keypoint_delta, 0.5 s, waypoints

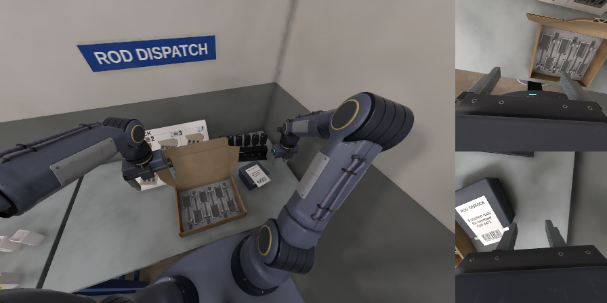R 261 606 468, 0 100 0, 96 0 27, 50. L -247 462 276, 0 100 0, 92 0 39, 110. Base. Head -23 48. Camera 1588, 0 75 67, 100 0 0

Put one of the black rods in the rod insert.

R500501500501499501501499501 L501500500499500500499500500 B504462499
